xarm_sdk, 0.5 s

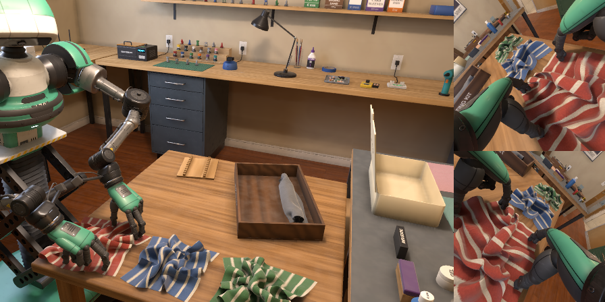R 522 -255 755, 1 2 -100, 95 30 1, 93, tips 15 -8 124, 24 98 125, 6 101 125, -10 40 67, -21 39 60. L 524 -93 755, 0 -2 -100, -98 18 -1, 89, tips 15 7 124, 24 -97 126, 6 -98 125, -10 -40 66, -21 -39 59. Base. Camera 1130 -770 1425, -35 84 -42, 91 41 4
right.set_servo_cartesian([522.0, -255.3, 754.6, 179.3, -1.3, 107.7])
right.set_gripper_position(821)
right.move_thumb(15.4, -8.0, 123.9)
right.move_index(23.8, 98.4, 125.4)
right.move_middle(6.2, 101.2, 125.2)
right.move_ring(-9.9, 40.0, 66.5)
right.move_little(-21.3, 39.4, 59.9)
left.set_servo_cartesian([523.9, -93.0, 755.1, -179.5, -1.3, -100.3])
left.set_gripper_position(792)
left.move_thumb(14.9, 6.8, 124.0)
left.move_index(23.7, -97.1, 125.7)
left.move_middle(5.9, -98.2, 125.3)
left.move_ring(-9.9, -40.3, 66.4)
left.move_little(-20.9, -39.2, 59.5)
base.move(0.0, 0.0, 0.0)

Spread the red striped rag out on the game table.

right.set_servo_cartesian([522.3, -255.5, 750.9, 179.7, -1.4, 107.8])
right.set_gripper_position(850)
right.move_thumb(15.2, -12.3, 123.4)
right.move_index(23.9, 106.8, 124.0)
right.move_middle(6.3, 111.2, 124.4)
right.move_ring(-9.8, 40.0, 66.7)
right.move_little(-21.5, 39.2, 59.8)
left.set_servo_cartesian([524.6, -92.3, 751.0, -180.0, -1.3, -100.2])
left.set_gripper_position(850)
left.move_thumb(14.8, 12.5, 123.4)
left.move_index(23.8, -106.3, 124.4)
left.move_middle(6.1, -116.5, 123.3)
left.move_ring(-9.8, -40.4, 66.1)
left.move_little(-20.9, -39.5, 58.6)
base.move(0.1, 0.2, 0.0)
